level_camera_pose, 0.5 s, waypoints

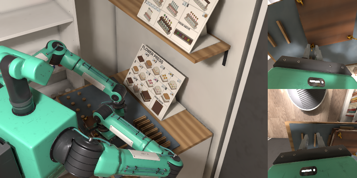R -135 1239 1054, -1 100 0, -70 -1 71, 30. L -76 1280 1248, 0 100 0, -14 0 99, 17. Base. Camera 1366, 0 64 77, 100 0 0
R466810514499600500430499571030 L481820562500600500486500599017 B500500500

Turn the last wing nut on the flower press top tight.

L481820562500600500454500589039
